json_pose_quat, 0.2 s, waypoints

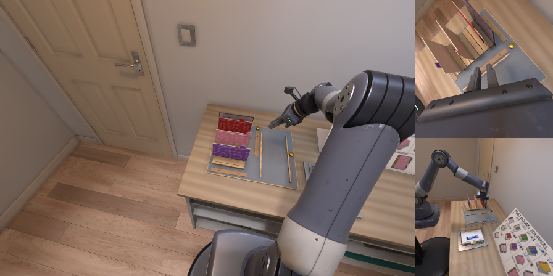R 599 11 181, 13 50 -86, 92 -37 -8, 15. Base. Camera 16 170 731, 62 14 -77, 22 -97 0
{"arm": {"position": [0.599, 0.011, 0.181], "rotation": [0.181, -0.805, -0.530, -0.197], "gripper": 0.015}, "base": [0.000, 0.000, 0.000]}

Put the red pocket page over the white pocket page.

{"arm": {"position": [0.610, 0.043, 0.186], "rotation": [0.199, -0.752, -0.588, -0.220]}}
